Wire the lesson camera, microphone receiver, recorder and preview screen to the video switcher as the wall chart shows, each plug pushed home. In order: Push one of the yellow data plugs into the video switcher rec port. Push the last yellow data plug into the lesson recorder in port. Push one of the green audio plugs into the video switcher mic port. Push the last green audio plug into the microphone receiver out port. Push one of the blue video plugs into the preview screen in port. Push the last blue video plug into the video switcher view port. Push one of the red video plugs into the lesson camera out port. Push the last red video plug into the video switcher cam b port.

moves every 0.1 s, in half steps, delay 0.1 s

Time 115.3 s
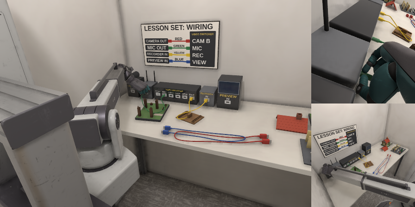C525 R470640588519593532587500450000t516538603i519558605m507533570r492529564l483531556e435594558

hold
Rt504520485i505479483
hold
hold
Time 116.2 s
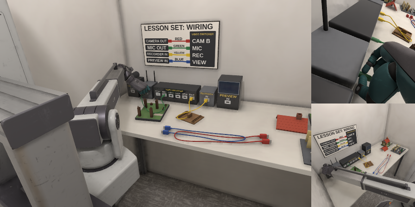C525 R470640588519593532587500450000t516537605i519557604m507533570r492529564l483531557e435594558

R501494498t501498500i500501500r500500499
R499484494t500498500i500502501
R493470481499498502500t500495500i499505501m500500501r500500501l500500501
R485456458498496503500t500494500i499507501m500501508r500500505l500500502
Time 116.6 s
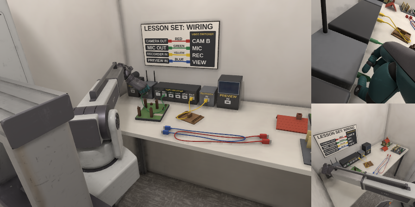C525 R470638587519593532587500451000t517535604i519559605m507533570r492529565l483531557e435593557

R477450438495496504500m500502509r499502509l500500508
R471452422493494503500t500498500m500502509l500501510
R471462425493494503500r499502508l500501509
R479472442493496503500i500500499m500501503r500501503l500500505
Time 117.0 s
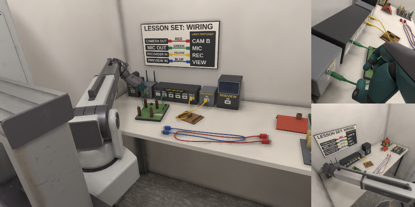C525 R464628573515594530589500454005t517530604i518565606m507534579r491530574l483531565e431584545

R489484466m500501503r500501503l500500504
R497494486l500501502
Rt501501500m499501503r500500501l500501502
Rm499501503l500501502
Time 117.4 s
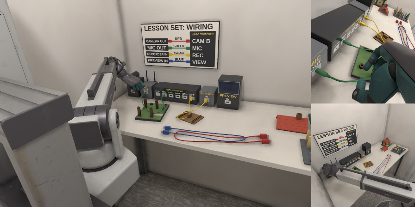C525 R461625567514595528589500455005t517530604i518565605m507535582r491532578l482532569e429580537

hold
R503496499m500501502
R503486499m500501502e500486500
R502474501e500474500
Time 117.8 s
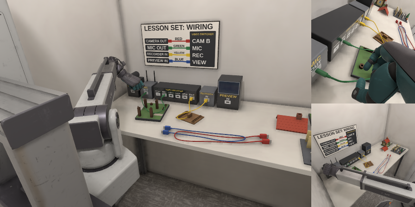C525 R461624567514595527589500455005t518531604i518565605m506536585r491531579l482532570e429580537

R502462501e500462500
R503450499m500500501e500452500
R503446499e500448500
R503452499e500452500
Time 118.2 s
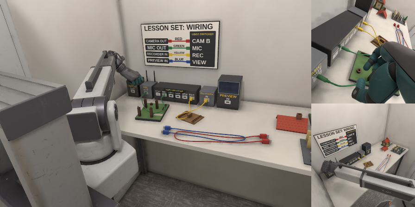C525 R461615567514595527589500455005t518531604i518565605m506537587r491531579l482532570e429572537

R502458501e500458500
R502460501e500460500
R503460499e500460500
R503458499e500458500
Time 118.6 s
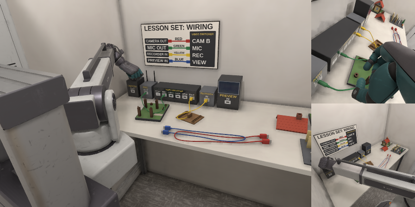C525 R461605567514595527589500455005t518531604i518565605m506536587r491531579l482532570e429562537

R503458499e500456500
R502456501e500456500
R502458501e500458500
R503464499e500464500
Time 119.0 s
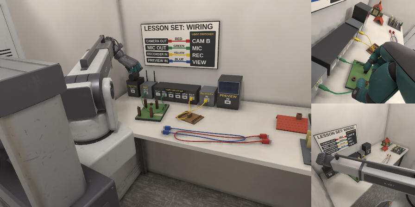C525 R461596567514595527589500455005t518531604i518565605m506536587r491531579l482532570e429552537

R503476499e501474498
hold
hold
hold
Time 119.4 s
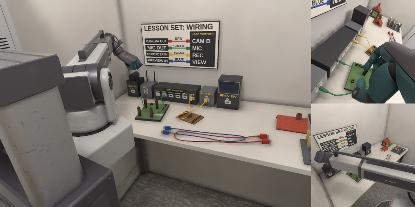C525 R461592567514595527589500455005t518531604i518565605m506536587r491531579l482532570e429547537

hold
hold
B499500500
B491500500
R503498499 B476500500
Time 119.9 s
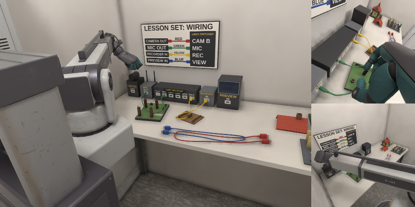C525 R461592567514595527589500455005t518531604i518565605m506536587r491531579l482532570e429547537

B461501500
B453501500
B452500500
B459500500
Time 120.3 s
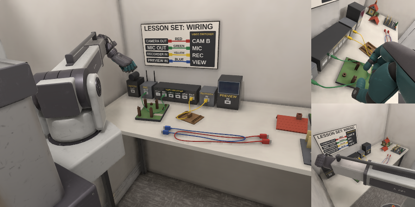C525 R452592554514595527589500455005t518531604i518565605m506536587r491531579l482532570e420547525

B472500501
hold
hold
hold
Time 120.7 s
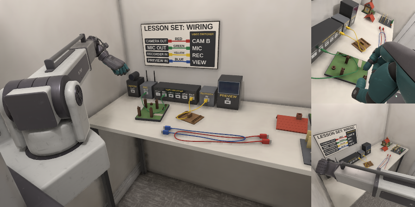C525 R445591544514595528590500455005t518531604i518565605m506536587r491531579l482532570e414547515

hold
R501498496t500499499
R509502497500496500500t499495500i499504500
R516506494502490501500t499492501i499507501
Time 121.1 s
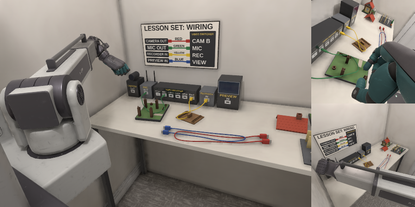C525 R445592544514595528590500455005t518531604i518565605m506536587r491531579l482532570e413547515

R525512488502480501500t499490503i499510501
R534516482503472502500t499490502i499511500
R543520479503468502500t498489504i498511505
R547522476504464501500t498489508i498511510
